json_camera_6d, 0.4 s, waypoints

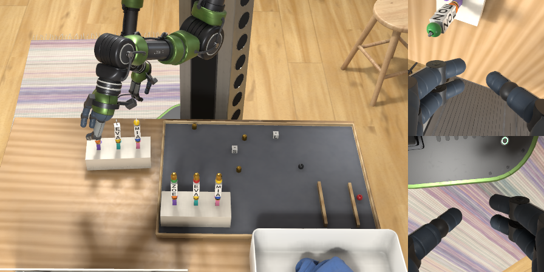R -244 -167 2338, -3 68 73, -62 56 -55, 27, tips 0 -23 145, 12 22 147, -12 22 147. L -293 -17 1505, -44 56 70, 21 82 -53, 21, tips 0 19 146, 12 -19 147, -12 -19 147. Base. Camera 2102, 2 -68 -73
{"right": {"position": [-0.244, -0.167, 2.338], "rotation": [0.781, 0.471, -0.411, -0.624, 0.559, -0.546], "gripper": 0.027, "thumb": [0.000, -0.023, 0.145], "index": [0.012, 0.022, 0.147], "middle": [-0.012, 0.022, 0.147]}, "left": {"position": [-0.293, -0.017, 1.505], "rotation": [0.873, 0.088, 0.479, 0.207, 0.823, -0.529], "gripper": 0.021, "thumb": [0.000, 0.019, 0.146], "index": [0.012, -0.019, 0.147], "middle": [-0.012, -0.019, 0.147]}, "base": [0.000, 0.000, 0.000]}

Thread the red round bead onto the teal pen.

{"right": {"position": [-0.244, -0.167, 2.338], "rotation": [0.781, 0.472, -0.410, -0.624, 0.559, -0.546], "gripper": 0.027, "thumb": [0.000, -0.023, 0.146], "index": [0.012, 0.021, 0.147], "middle": [-0.012, 0.021, 0.147]}, "left": {"position": [-0.279, 0.011, 1.457], "rotation": [0.582, -0.074, 0.809, 0.484, 0.831, -0.273], "gripper": 0.020, "thumb": [0.000, 0.019, 0.146], "index": [0.012, -0.018, 0.147], "middle": [-0.012, -0.019, 0.147]}, "base": [0.000, 0.000, 0.000]}
